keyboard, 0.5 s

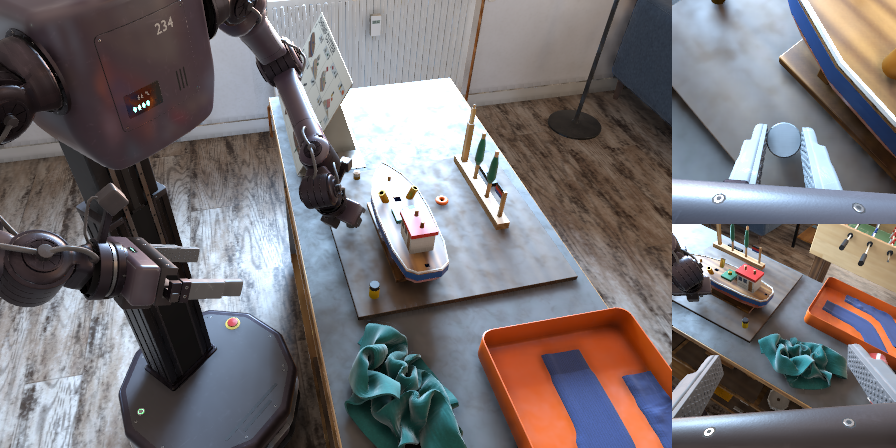R -171 543 478, 74 52 44, 63 -28 -72, 110. L 26 898 951, 32 82 48, 83 0 -56, 28. Base. Camera 945, -1 69 72, 100 1 0

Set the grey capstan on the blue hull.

L> d22 r80 w42 e7 x28
